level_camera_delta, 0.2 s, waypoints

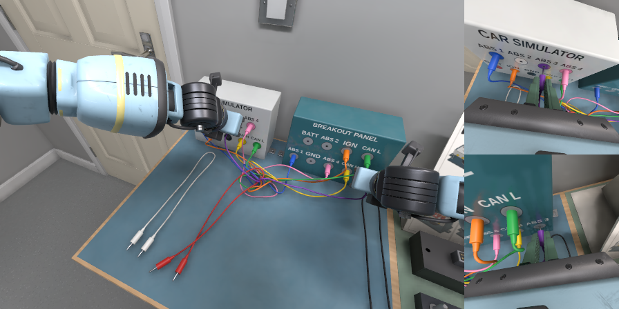R 342 452 338, 27 74 62, 92 0 -40, 11. L -7 386 477, 27 74 62, 92 0 -40, 11. Base. Head 0 46. Camera 516, 0 72 70, 100 0 0

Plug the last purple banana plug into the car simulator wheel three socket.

R501501500499499500489 L499500499500500501489 B500500500 E500497
